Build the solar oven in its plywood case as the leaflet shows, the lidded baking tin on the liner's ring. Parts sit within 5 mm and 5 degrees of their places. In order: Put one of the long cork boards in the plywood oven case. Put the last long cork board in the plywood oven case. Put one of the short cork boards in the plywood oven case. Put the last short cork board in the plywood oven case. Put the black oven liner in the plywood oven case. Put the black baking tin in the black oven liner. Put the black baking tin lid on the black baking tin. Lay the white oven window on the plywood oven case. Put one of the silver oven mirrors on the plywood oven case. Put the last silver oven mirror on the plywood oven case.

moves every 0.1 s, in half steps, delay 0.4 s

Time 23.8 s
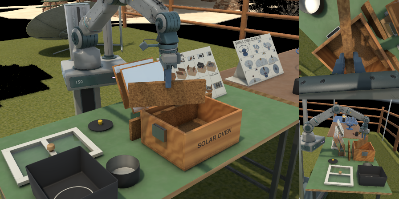C523 R517596511501600500487501599019e465517581

B532502544
B519501526
R496496499
hold
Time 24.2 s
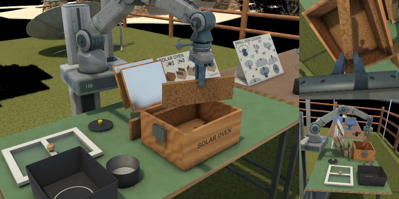C523 R552597517500600500468500595019e488517575

hold
hold
hold
hold
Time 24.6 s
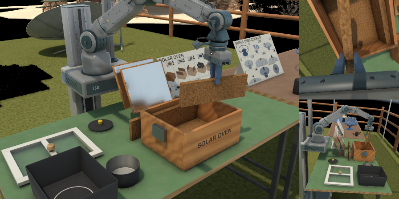C523 R560597519500600500463500593019e494518574

R498498500
hold
hold
R477506482
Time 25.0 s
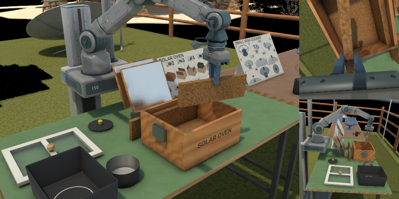C523 R559597519501600500464500593019e493518574

R453514466
R441524455
R446532460
R466548474
R486562489
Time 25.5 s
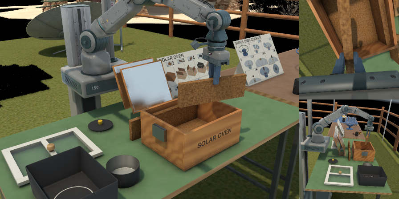C523 R558597519501600500463500593019e493517574

R496574497498500498500
R500578500494498497500
R502586500492496497500
R504588499490492496500
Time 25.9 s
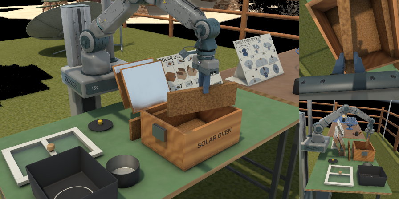C523 R548604511501600500464500593019e489516570

R508574491489484494500
R513548482489476494500
R516532476489470494500
R519526475491468494500
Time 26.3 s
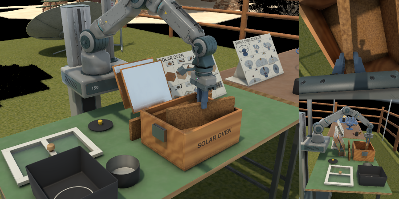C523 R548623510503600496462504592019e493523567

R518520477493476495500
R516512480494486497500
R513512484
R511512486
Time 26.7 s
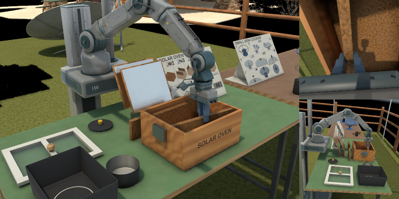C523 R551633506508599489446513583019e494528564

hold
R502502498
hold
hold
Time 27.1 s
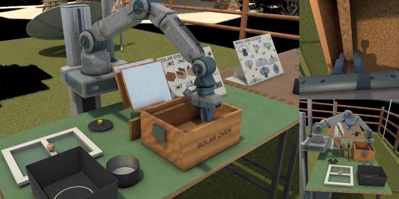C523 R554636503510599487439516578019e495531562

R500504500500500500510
R500504500500500500505
hold
hold
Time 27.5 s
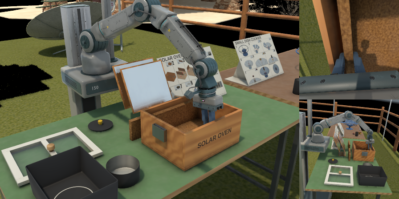C523 R555637502510599487439516578019e495533562

R498488500
R495466503
R493444507
R492432511
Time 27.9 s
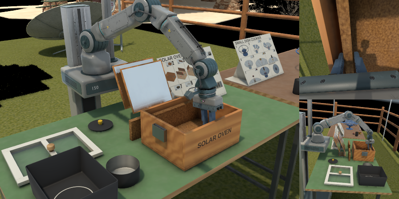C523 R555637502510599487439516578024e495533562

R484432520502500500500
R470438533506500503500
R452448555509500508510
R437458572510500510500
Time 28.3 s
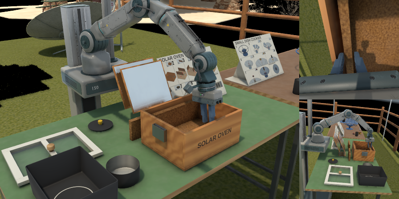C523 R553628503511599487439517578024e493526564

R427468585510498510500
R422478588509498508500e453432539
R420490590507500505500
R420498588505500505500
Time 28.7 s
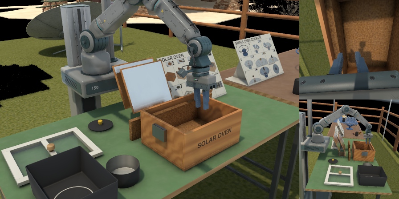C523 R546618511508599491439512578034e489517568

R420502588505500505500
R420508586
R420522578
R422538566502500502500
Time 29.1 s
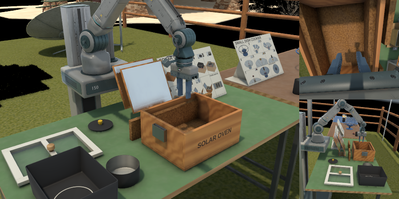C523 R528614531503600497438504578034e477500580

R433552547504500503500
R449560526
R462564508
R472564495502500502500
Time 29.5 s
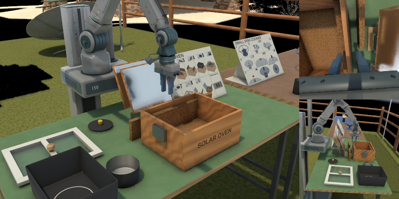C523 R512618547502600498438502578034e470492587

R483550493
R493524495
hold
R500498500
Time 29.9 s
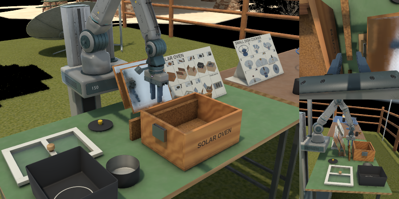C523 R503631550500600500438501578034e473496581

hold
R493508491
R478522476
R469534468
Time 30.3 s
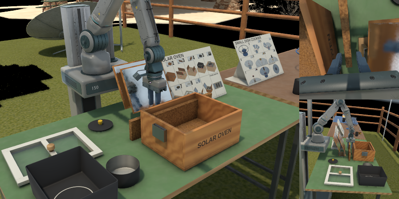C523 R503634549500600500438500578034e474498579

R472540473
R481538482
R486538489
R491530492
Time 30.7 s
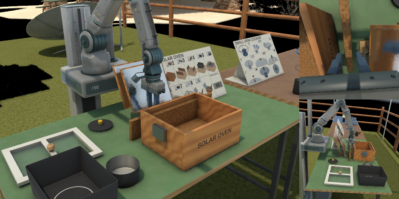C523 R500637546500600500438500578034e474499577

R496516497
hold
hold
hold
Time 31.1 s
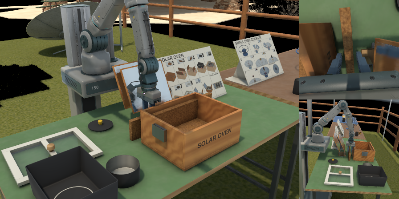C523 R496646542500600500438500578034e476506568

R500500500500500500466
hold
hold
hold
